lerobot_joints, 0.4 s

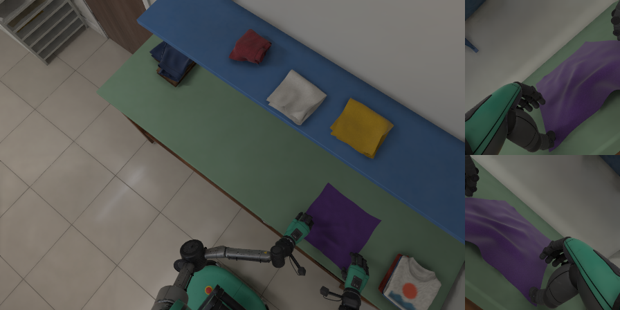R joints 31 44 -23 110 23 -52 30, 621 -229 27, 38 5 -92, 92 12 38, 55, tips 15 15 124, 21 85 125, 4 85 126, -12 84 121, -28 87 109. L joints 52 19 -52 99 -1 -66 50, 630 1 26, 38 -6 -92, -91 14 -39, 52, tips 15 -17 124, 21 -84 125, 4 -85 125, -13 -85 122, -28 -87 109. Torso joints 168. Base. Camera 437 227 1219, 21 17 -96, 60 -80 0
{"right_j1.pos": 31.1, "right_j2.pos": 43.6, "right_j3.pos": -22.8, "right_j4.pos": 110.2, "right_j5.pos": 22.6, "right_j6.pos": -51.6, "right_j7.pos": 29.5, "right_grip.pos": 57, "right_thumb_x.pos": 14.9, "right_thumb_y.pos": 14.8, "right_thumb_z.pos": 124.0, "right_index_x.pos": 21.2, "right_index_y.pos": 84.5, "right_index_z.pos": 125.3, "right_middle_x.pos": 4.4, "right_middle_y.pos": 84.6, "right_middle_z.pos": 125.6, "right_ring_x.pos": -12.2, "right_ring_y.pos": 84.5, "right_ring_z.pos": 121.4, "right_little_x.pos": -27.7, "right_little_y.pos": 87.0, "right_little_z.pos": 109.3, "left_j1.pos": 51.9, "left_j2.pos": 19.0, "left_j3.pos": -52.3, "left_j4.pos": 99.0, "left_j5.pos": -1.0, "left_j6.pos": -65.7, "left_j7.pos": 50.1, "left_grip.pos": 55, "left_thumb_x.pos": 14.9, "left_thumb_y.pos": -16.9, "left_thumb_z.pos": 123.6, "left_index_x.pos": 21.0, "left_index_y.pos": -84.0, "left_index_z.pos": 125.4, "left_middle_x.pos": 3.8, "left_middle_y.pos": -84.9, "left_middle_z.pos": 125.3, "left_ring_x.pos": -12.8, "left_ring_y.pos": -85.1, "left_ring_z.pos": 121.7, "left_little_x.pos": -27.6, "left_little_y.pos": -86.6, "left_little_z.pos": 108.8, "t1.pos": 167.8, "forward.pos": 0.0, "left.pos": 0.0, "turn_left.pos": 0.0}

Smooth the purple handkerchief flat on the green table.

{"right_j1.pos": 29.2, "right_j2.pos": 44.4, "right_j3.pos": -22.1, "right_j4.pos": 111.8, "right_j5.pos": 22.2, "right_j6.pos": -51.6, "right_j7.pos": 30.2, "right_grip.pos": 76, "right_thumb_x.pos": 15.9, "right_thumb_y.pos": -4.2, "right_thumb_z.pos": 123.7, "right_index_x.pos": 20.5, "right_index_y.pos": 84.7, "right_index_z.pos": 125.9, "right_middle_x.pos": 4.4, "right_middle_y.pos": 84.4, "right_middle_z.pos": 125.6, "right_ring_x.pos": -12.2, "right_ring_y.pos": 84.6, "right_ring_z.pos": 121.4, "right_little_x.pos": -27.6, "right_little_y.pos": 87.0, "right_little_z.pos": 109.3, "left_j1.pos": 50.1, "left_j2.pos": 19.8, "left_j3.pos": -52.8, "left_j4.pos": 101.5, "left_j5.pos": -2.1, "left_j6.pos": -67.0, "left_j7.pos": 50.8, "left_grip.pos": 83, "left_thumb_x.pos": 15.7, "left_thumb_y.pos": 9.8, "left_thumb_z.pos": 122.0, "left_index_x.pos": 20.9, "left_index_y.pos": -83.4, "left_index_z.pos": 125.2, "left_middle_x.pos": 3.8, "left_middle_y.pos": -84.7, "left_middle_z.pos": 125.4, "left_ring_x.pos": -12.8, "left_ring_y.pos": -84.5, "left_ring_z.pos": 121.7, "left_little_x.pos": -27.4, "left_little_y.pos": -85.8, "left_little_z.pos": 108.9, "t1.pos": 167.0, "forward.pos": -0.3, "left.pos": 0.0, "turn_left.pos": 0.0}
